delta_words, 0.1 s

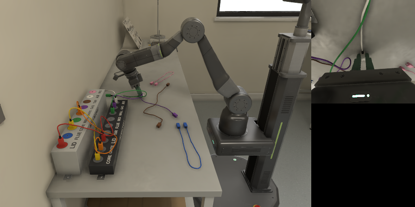R -84 550 1157, 34 94 4, -11 0 99, 13. Base. Camera 567, 0 46 89, 100 0 0

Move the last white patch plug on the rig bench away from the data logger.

R right 2 up 1 near 1 tipaway 0 close 13 B500500500
